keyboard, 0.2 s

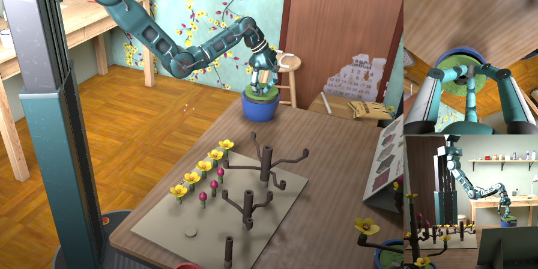R 217 693 1352, 0 100 0, -99 0 15, 17, tips 0 -17 151, 14 8 152, -15 8 151. Base. Camera 824, 0 55 83, 100 0 0

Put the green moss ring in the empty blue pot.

> a1 f4 w2 x15
